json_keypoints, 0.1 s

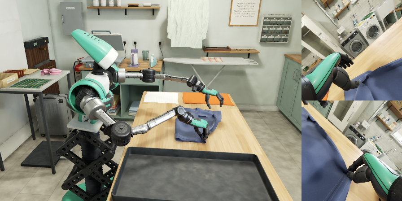R 688 -170 178, 26 3 -97, 96 14 26, 0, tips 16 38 125, 22 50 126, 8 49 126, -12 47 121, -28 49 109. L 791 122 245, 32 -5 -95, -93 17 -33, 55, tips 15 -12 124, 21 -82 125, 4 -82 125, -12 -82 121, -28 -84 109. Base. Camera 506 -1431 879, -8 93 -37, 100 9 0
{"right": {"points": [657.3, -173.0, 293.5, 678.4, -171.3, 175.0, 697.5, -168.6, 180.1], "thumb": [16.4, 38.2, 125.0], "index": [22.3, 50.2, 125.6], "middle": [8.0, 49.4, 126.4], "ring": [-12.5, 47.0, 121.2], "little": [-28.0, 49.3, 109.3]}, "left": {"points": [751.9, 127.9, 358.0, 755.6, 128.3, 232.3, 825.6, 115.7, 256.8], "thumb": [14.9, -11.8, 124.2], "index": [21.3, -82.1, 125.3], "middle": [4.1, -81.7, 125.4], "ring": [-12.5, -82.4, 121.5], "little": [-27.5, -84.3, 109.3]}, "base": [0.0, 0.0, 0.000]}

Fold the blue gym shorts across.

{"right": {"points": [657.3, -173.1, 293.4, 678.4, -171.4, 174.8, 697.6, -168.7, 180.0], "thumb": [19.2, 72.9, 107.4], "index": [18.4, 29.1, 115.5], "middle": [4.7, 37.7, 119.8], "ring": [-12.5, 47.3, 121.2], "little": [-28.0, 49.2, 109.3]}, "left": {"points": [738.3, 128.9, 358.9, 736.4, 129.8, 233.2, 807.6, 119.0, 254.5], "thumb": [14.9, -11.9, 124.2], "index": [21.4, -82.2, 125.3], "middle": [4.4, -81.5, 125.1], "little": [-27.3, -84.0, 109.5]}, "base": [0.3, 0.0, 0.000]}
